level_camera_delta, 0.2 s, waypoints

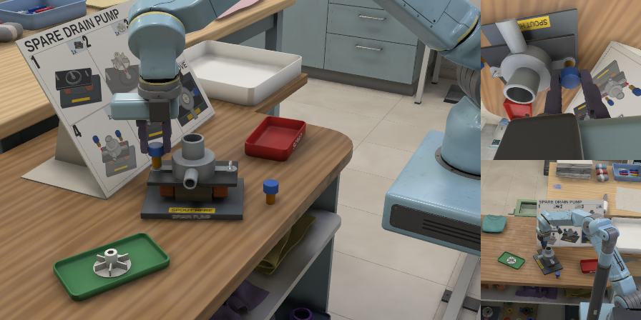R -125 438 906, 0 100 1, -100 0 -6, 25. Camera 547, 0 46 89, 100 -1 0

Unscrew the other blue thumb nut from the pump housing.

R495497510500400500475
